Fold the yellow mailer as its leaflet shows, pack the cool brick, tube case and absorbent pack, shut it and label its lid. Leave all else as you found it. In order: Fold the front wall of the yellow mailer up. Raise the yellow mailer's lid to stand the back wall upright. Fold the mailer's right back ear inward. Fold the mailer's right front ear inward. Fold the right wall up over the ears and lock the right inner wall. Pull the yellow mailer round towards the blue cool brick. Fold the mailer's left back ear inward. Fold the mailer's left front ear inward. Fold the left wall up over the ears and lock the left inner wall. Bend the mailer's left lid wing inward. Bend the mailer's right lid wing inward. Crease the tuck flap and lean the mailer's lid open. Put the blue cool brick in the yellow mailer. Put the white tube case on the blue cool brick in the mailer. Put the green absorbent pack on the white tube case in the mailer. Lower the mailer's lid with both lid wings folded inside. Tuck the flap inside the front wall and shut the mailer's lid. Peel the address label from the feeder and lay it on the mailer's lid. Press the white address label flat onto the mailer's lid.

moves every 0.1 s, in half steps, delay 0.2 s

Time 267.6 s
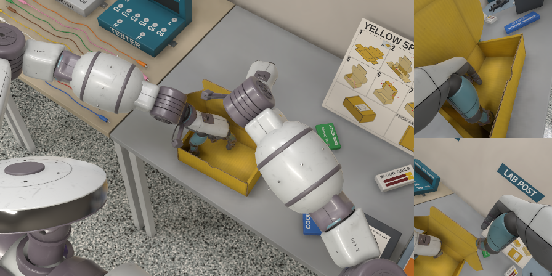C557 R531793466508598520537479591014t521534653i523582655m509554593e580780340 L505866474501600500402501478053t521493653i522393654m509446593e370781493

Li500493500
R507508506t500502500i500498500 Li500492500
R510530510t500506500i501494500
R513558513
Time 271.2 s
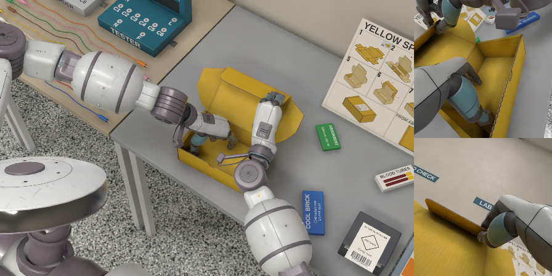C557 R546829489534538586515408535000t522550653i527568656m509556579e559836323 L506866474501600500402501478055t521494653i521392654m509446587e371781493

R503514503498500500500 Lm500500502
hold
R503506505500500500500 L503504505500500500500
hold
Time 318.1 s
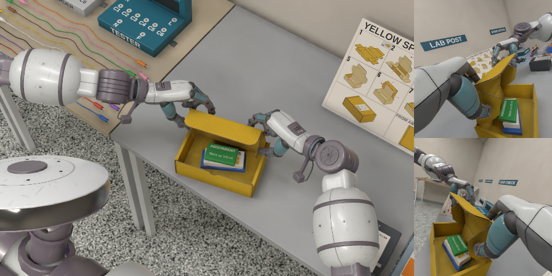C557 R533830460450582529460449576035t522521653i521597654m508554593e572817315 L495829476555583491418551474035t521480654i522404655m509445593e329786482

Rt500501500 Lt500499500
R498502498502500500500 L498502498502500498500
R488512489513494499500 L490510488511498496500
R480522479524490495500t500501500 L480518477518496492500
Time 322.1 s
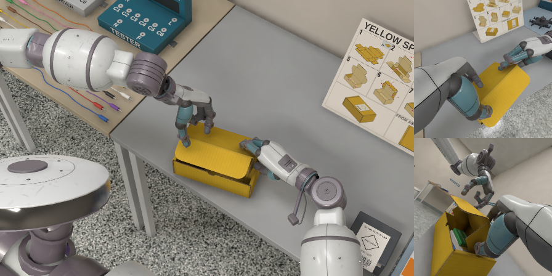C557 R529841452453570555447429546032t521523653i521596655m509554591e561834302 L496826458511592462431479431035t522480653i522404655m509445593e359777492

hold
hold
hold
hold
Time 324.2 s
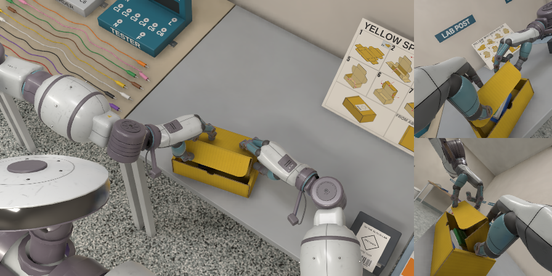C557 R529841452453570555447429546033t521522653i521595655m509554591e561835302 L497834456538590523426544450036t522481653i522404655m509445593e355792489

L500516498528510494500
L500516498526512495500t499499500
Rt500497500i500502500m500500501 L500512500517508498500
hold
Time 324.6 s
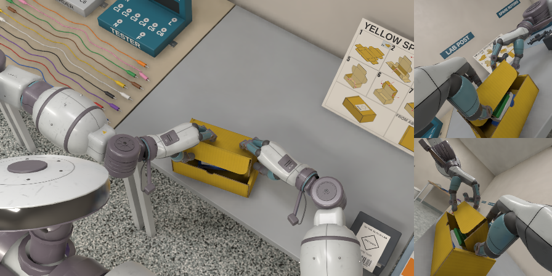C557 R529841452453570555447429546032t521522653i521595655m509554591e561835302 L497836456544581538425557465036t522481653i521403655m509445593e353796488

Rt500497501 Li500501500
Rt500499500
hold
R513492495498500500500t500501500 L500506502504504499500i500502500
R538476486495498497500 L497514503511508498500t498499500
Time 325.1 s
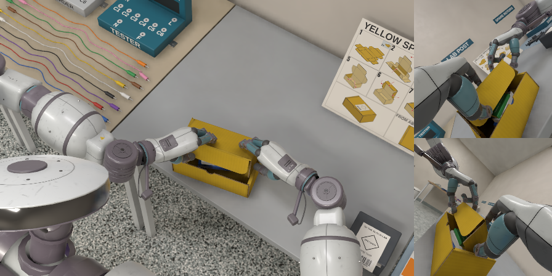C557 R529841452453570555447429546036t521519653i521596655m509554592e561835302 L497837456546579541425559470036t522480653i521403655m509445593e353796487

R551464483487500493500 L493520503516512500500e483500494
R548464488478502489500 L495524497518512502500e490500498
R536468494472502488500 L496526491514510509500t498499500
R533470497468504487500 L496526489510508519500i501503500
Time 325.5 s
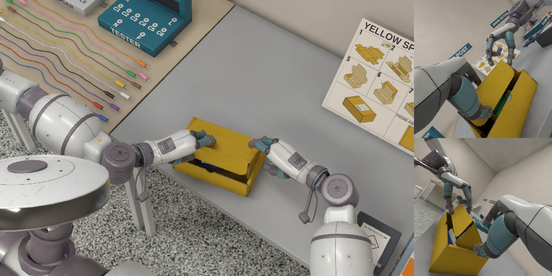C557 R537835449456576549445435552036t521519653i521596655m509554592e566827302 L496840456549575545424561481036t522481653i521402655m509445593e350797487

R531472497468504487500 L498516491506506520500
R531472497468506489500 Li501504500
R531474497468506489500e529438527 L500506498499502506500
R531474499467508491500e526440528
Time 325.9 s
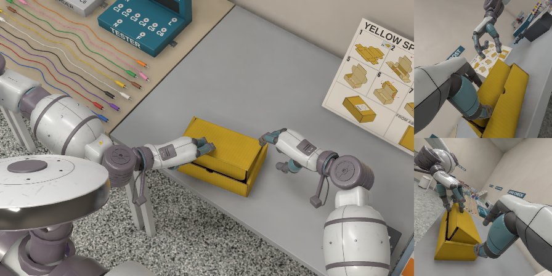C557 R544830447465588532441453566036t521520653i521596655m509554592e573814306 L495843454543577547417554486034t520479653i521403655m509445593e353795488

R533474499467508491500 Lt500502500
R533476499467508493500
R525478499473506494500 Lt500503500
R513488499484504497500 Lt500503500
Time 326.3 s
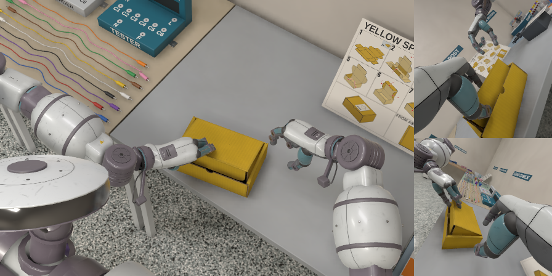C557 R550825446472595512442473577036t521520653i521596655m509554592e578803312 L495843454542578547417554486033t520478653i521404655m509445593e353795488

Lt500503500
Lt500504500
Li501503499
Lt501504500
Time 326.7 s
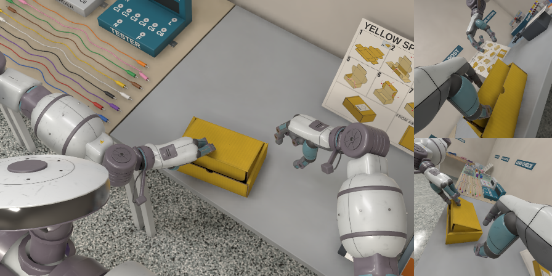C557 R552824446473596506443479580036t521520653i521596655m509554592e579801314 L495843454542578547417554486034t521479653i521404655m509445593e353795488

hold
R500502502 Lt501504501i501503500
R499504504 Lt501505501
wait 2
L498504500500500500500
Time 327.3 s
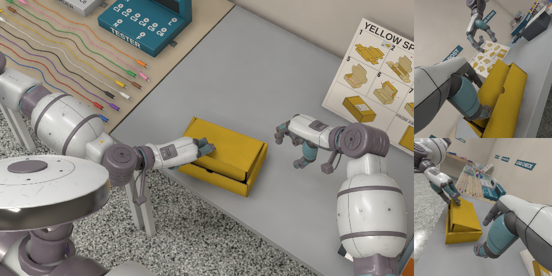C557 R552825446473596506443479580036t521520653i521596655m509554592e579801315 L495843454542578547417553486034t521479653i521404654m509445593e353795488

hold
Rt500501500i500499500 Lt501505500
Rt500504500i500496500 L500502500491496504500t501506500
Rt500508500i501492500 L500498500481490510500i501502501
Rt500510500i501490500 L500494500475486513500
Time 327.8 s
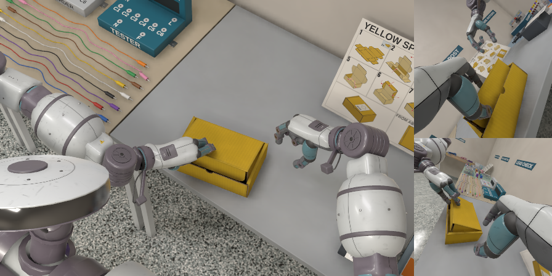C557 R552825446473596506443479580034t521521653i521595655m509554592e579801315 L495843454541579546416552485034t521480653i522404654m509445593e354794488

Rt501505499i501495499 L498492498472484514500e526476510
Rt500499500i499500500 L500494498470482514500t500499500i500502500e528476510
Rt500500501i500499500 L500496498470480514500t500496500
Rt500501500i500499500 L499502494470480514500t499496500
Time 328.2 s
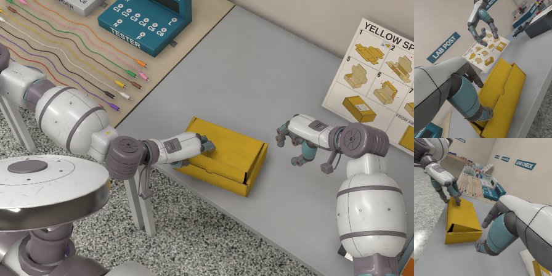C557 R552824446473596506443479580022t522529653i523587654m509554592e579801315 L495842454531588536415542470040t522485653i522404655m509445593e357792489

Rt501513498i502488498m500500498 L500506492470480514500
Rt500503499i500499500m500500501 L502510492468480513500i500503499e529492507
Rt500505499i500498500m499500500 L502512492469480511500t500499500e525492506
Rt499496501i499504501m500500501 L502518490469480511500
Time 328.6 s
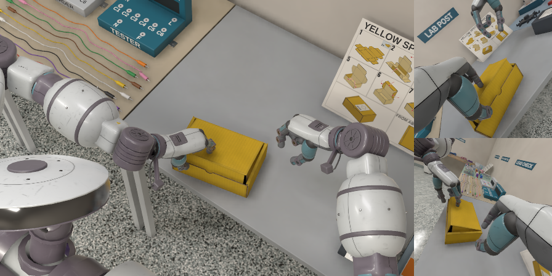C557 R552825446473596506443479580013t522535652i523581653m509554591e579801315 L494843452518597517418524448036t521481653i522403655m509445593e364789491

L504522493468482513500
L501526494477488511500i500503500
L500528498488494508500
L498520498
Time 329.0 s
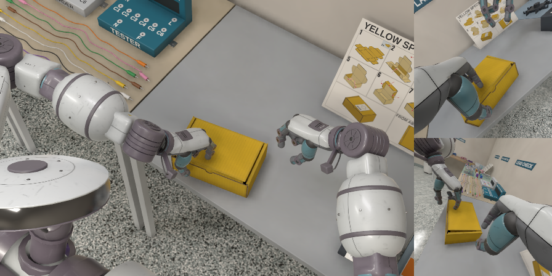C557 R552824446473596506443479580018t521531653i523585654m509554592e579801315 L494847449509600499424506436035t521480653i521404654m509445593e368790492

hold
L500498500i500501500
L500484502
L495472515500510502500i500501500e483468504
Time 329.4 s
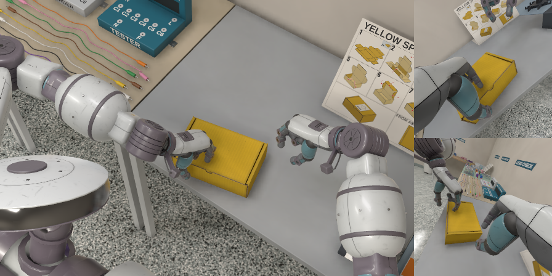C557 R552825446473596506443479580018t521531653i523585654m509554592e579801315 L494849449508600498424505435035t521480653i521405654m509445593e368791491

L484464533499520504500i500499500
L475462548499528504500i500498500
L472462553500530502500
L472464553500532502500
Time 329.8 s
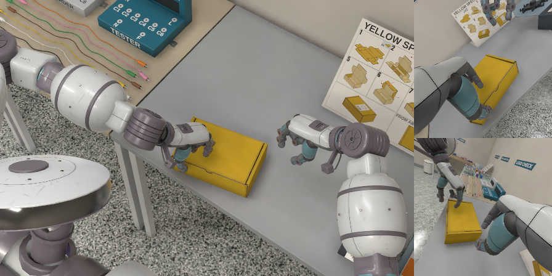C557 R552825446473596506443479580018t521531653i523585654m509554592e579801315 L492842454505600497417503444035t521480653i521405654m509445593e361784492

L474464554502532502500
L477466550502528502500e446456492
L480470543500524502500
L486480528500516502500
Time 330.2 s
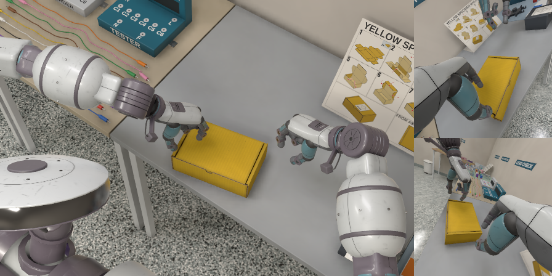C557 R552825446473596506443479580018t521531653i523585654m509554592e579801315 L486835465503600497407502463035t521480653i521404654m509445593e348775490

hold
hold
hold
hold
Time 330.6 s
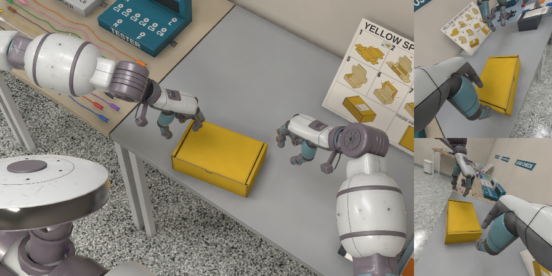C557 R552825446473596506443479580018t521531653i523585654m509554592e579801315 L484833468502600497405501470035t521480653i521404654m509445593e345772490

hold
R500498500 L500502500
hold
L500502500
hold
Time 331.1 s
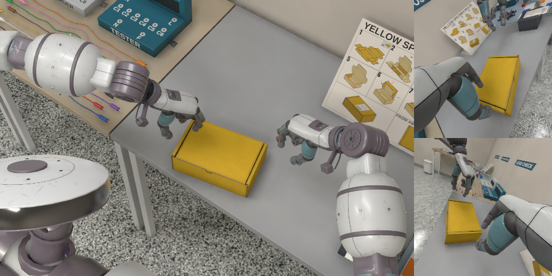C557 R552824446473596506443479580018t521531653i523585654m509554592e579801315 L484833468502600497405501470035t521480653i521404654m509445593e345773490

hold
B498499501
B492494504
B481487510
B469479517
B459472522
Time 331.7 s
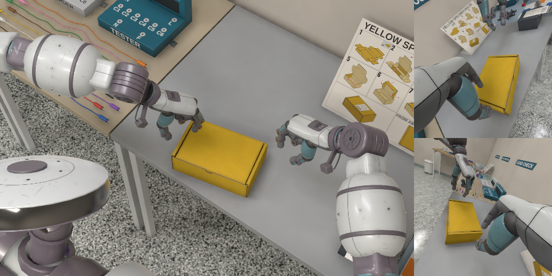C557 R551825445473596505442480579018t521531653i523585654m509554592e579801313 L483834467501600497405500469035t521480653i521404654m509445593e343773485

B451467525
B447464527
L500500498 B446463529
B449464528
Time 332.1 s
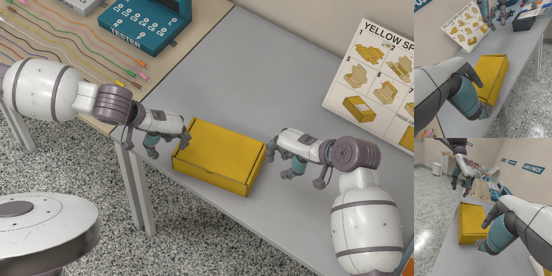C557 R543824433473596504438479576018t521531653i523585654m509554592e579801305 L474833450502600497407501463035t521480653i521404654m509445593e335773466

B453468525
B460473521
B469479517
B481487511
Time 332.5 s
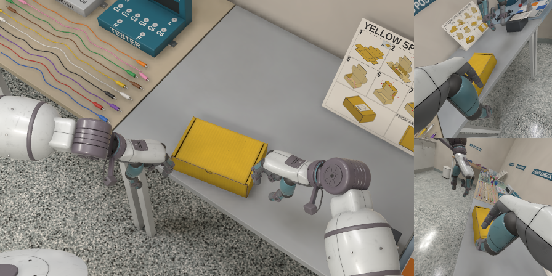C557 R534824416473596502432479570018t521531653i523585654m509554592e580801290 L463833427502600498410501456035t521480653i521404654m509445593e323773428

hold
hold
hold
hold
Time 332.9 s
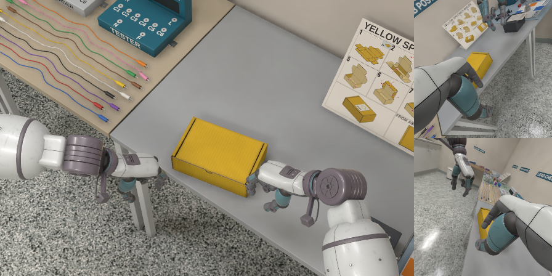C557 R532824413473596502431479569018t521531653i523585654m509554592e580801288 L461833423502600498411501454035t521480653i521404654m509445593e320773420

hold
hold
hold
hold
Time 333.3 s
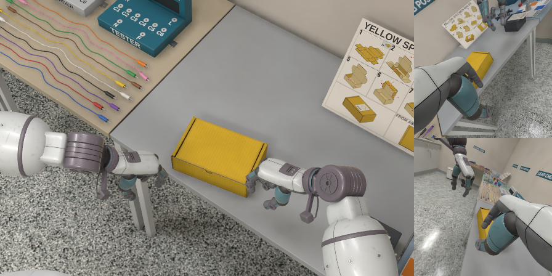C557 R532824413473596502431479569018t521531653i523585654m509554592e580801288 L461833423502600498411501454035t521480653i521404654m509445593e320773421

hold
hold
R503500497500504500500
R516504485501526496500
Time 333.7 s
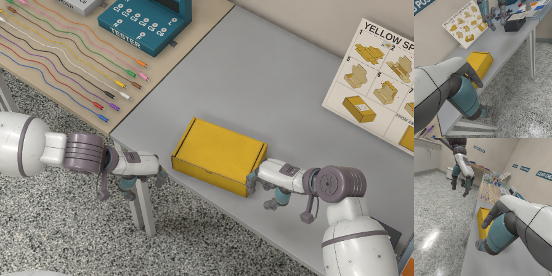C557 R532824413473596502431479569018t521531653i523585654m509554592e580801288 L461833423502600497411501454035t521480653i521404654m509445593e320773421

R530508474501550494500
R539510464502564492500
R539510462504566493500
R539508464502566490500
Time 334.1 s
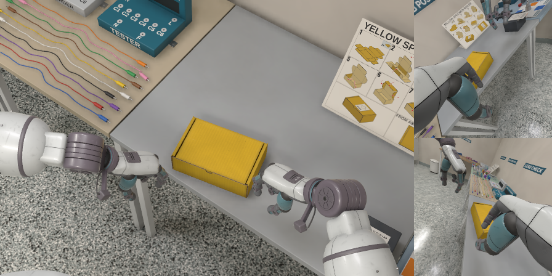C557 R537826410477597508452481586018t521531653i523585654m509554592e583798274 L461833423502600497411501454035t521480653i521404654m509445593e320773421

R538510467500566490500
R538510469500566492500
R538512467498566491500
R540510468498566491500
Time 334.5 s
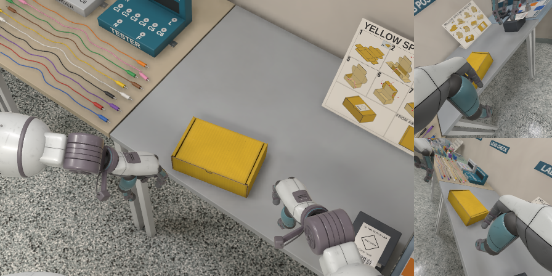C557 R545828403489598516493483598018t521531653i523585654m509554592e585792259 L461833423502600497411501454035t521480653i521404654m509445593e320773421

R540510468498566491500e499498487
R542514466498566491500e499504496
R547516463502564490500e497508495
R559526454515558489500e494504464
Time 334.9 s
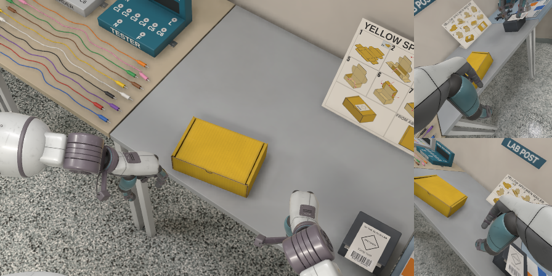C557 R554830397501599517536484592018t521531653i523585654m509554592e585791255 L461833423502600498411501454035t521480653i521404654m509445593e320773421

R570536442528550484500e491494430
R574544435539534480500e486478405
R568546435544520477500e483472402
R564546441545512473500e485466413
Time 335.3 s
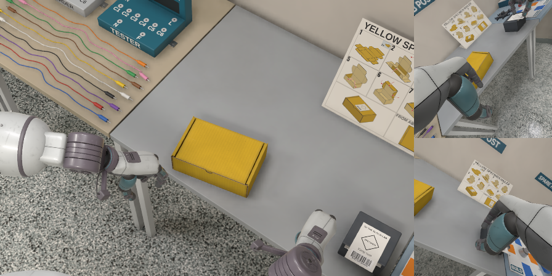C557 R566835388515595527562470573018t521531653i523585654m509554592e584791248 L461833423502600497411501454035t521480653i521404654m509445593e320773421

R562550444543508473500
R559548448541504472500
R554546451537502473500
R544538461530502476500
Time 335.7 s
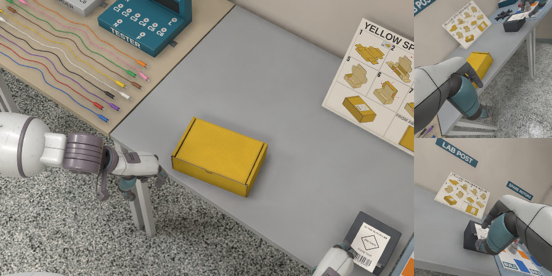C557 R581844377535577554558437552018t521531653i523585654m509554592e580784228 L461833423502600497411501454035t521480653i521404654m509445593e320773421

R528522477518502485500
R510508492
hold
hold
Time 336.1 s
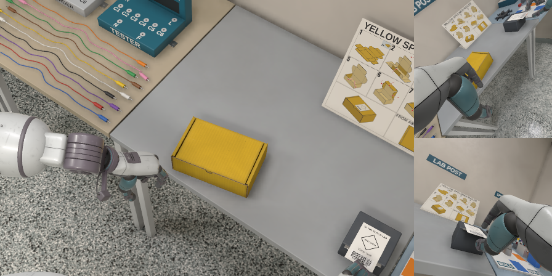C557 R587849372542564564551425542018t521531653i523585654m509554592e579785226 L461833423502600498411501454035t521480653i521404654m509445593e320773421

R511516513t500502500
R523526528t500505500i500497500
R527526535498500500500t500506500i500496500
R525512534t500505500
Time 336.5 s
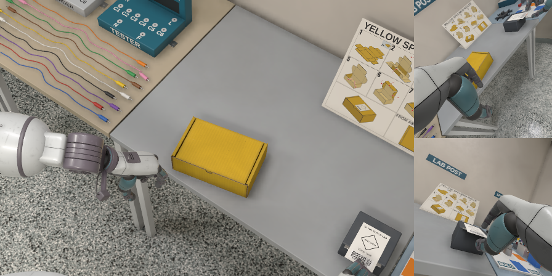C557 R588851373543564564551425542018t521532653i523585654m509554592e579786226 L461833423502600498411501454035t521480653i521404654m509445593e321773421

R519498527t500504500i500496500
R512490519t500504500i500496500
R506490510t500504500
Rt500504500i501496500
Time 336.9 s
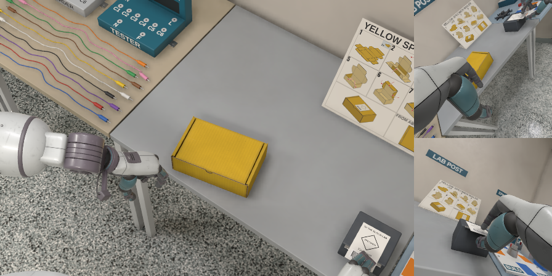C557 R593852380543565563551425542008t522539653i523579655m509554592e579793230 L461833423502600498411501454035t521480653i521404654m509445593e321773421

R500502500t500504500i501496500
Rt500504500i501496500
Rt500504500i500496500
Rt500504500i500496500
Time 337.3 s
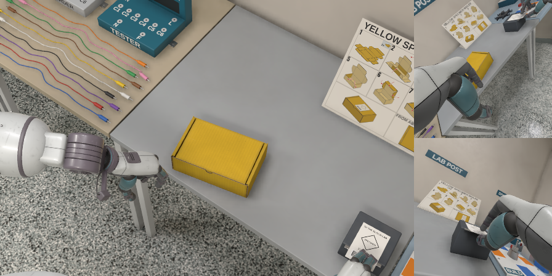C557 R593852380543565563551425542002t522543653i524575655m509554592e579793230 L461833423502600498411501454035t521480653i521404654m509445593e320773421

Rt500504500i500496500
Rt499504500i500496500
Rt499505500i500496500
Rt500502499i500498499
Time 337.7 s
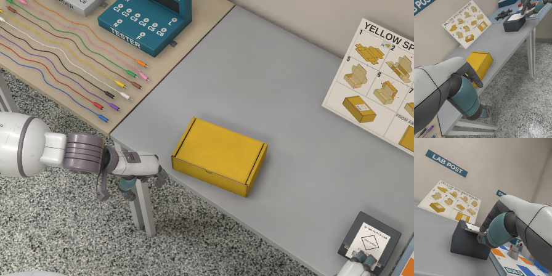C557 R593852380543565563551425542000t522548653i524571655m509554592e579793231 L461833423502600498411501454035t521480653i521404654m509445593e320773421

Rt501507497i501493497m500500498
Rt502512495i502488495m500499496
Ri502487495
Rm500500496
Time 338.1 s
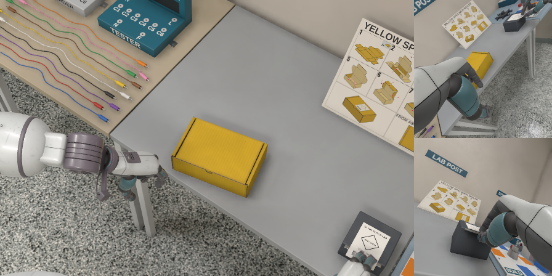C557 R594852381543564563551425542000t522551652i524569654m509554590e579793231 L461833423502600498411501454035t521480653i521404654m509445593e320773421

Rm500500496
Rm500500496
Rm500500496
R502490502m500500496 Lt500496500i500503500
